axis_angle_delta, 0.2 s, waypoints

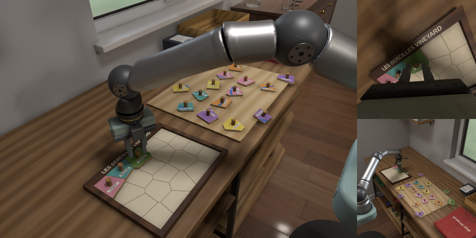R 618 373 45, 5 -3 -100, -46 -89 0, 29. Camera 175 723 555, 51 -62 -60, -79 -61 -4

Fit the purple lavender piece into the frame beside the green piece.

position: -0.2 -0.8 1.8; rotation: -0.92 0.39 -0.11 0.1
